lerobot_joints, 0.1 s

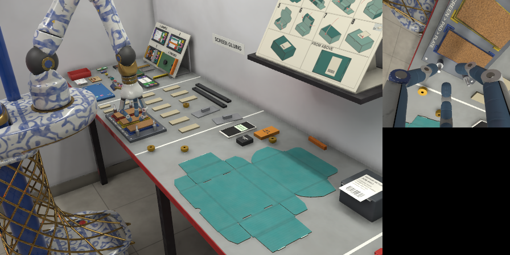R joints -13 31 -37 139 53 23 -72, 341 -107 90, 1 0 -100, 100 2 1, 34, tips 0 -24 147, 22 13 146, -21 12 147. Torso joints 557. Base. Camera -137 -1538 808, 40 79 -47, 87 -48 -7
{"j1.pos": -12.5, "j2.pos": 31.4, "j3.pos": -36.8, "j4.pos": 139.1, "j5.pos": 53.4, "j6.pos": 23.1, "j7.pos": -72.1, "grip.pos": 24, "thumb_x.pos": 0.0, "thumb_y.pos": -24.4, "thumb_z.pos": 146.6, "index_x.pos": 22.2, "index_y.pos": 12.6, "index_z.pos": 146.5, "middle_x.pos": -21.1, "middle_y.pos": 12.3, "middle_z.pos": 146.7, "t1.pos": 557.4, "forward.pos": 0.0, "left.pos": 0.0, "turn_left.pos": 0.0}

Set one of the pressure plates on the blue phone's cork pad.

{"j1.pos": -12.7, "j2.pos": 31.5, "j3.pos": -36.9, "j4.pos": 139.1, "j5.pos": 53.3, "j6.pos": 23.1, "j7.pos": -71.9, "grip.pos": 20, "thumb_x.pos": 0.0, "thumb_y.pos": -23.4, "thumb_z.pos": 146.6, "index_x.pos": 21.2, "index_y.pos": 12.6, "index_z.pos": 146.5, "middle_x.pos": -19.1, "middle_y.pos": 11.3, "middle_z.pos": 146.7, "t1.pos": 557.5, "forward.pos": 0.0, "left.pos": -0.1, "turn_left.pos": 0.0}
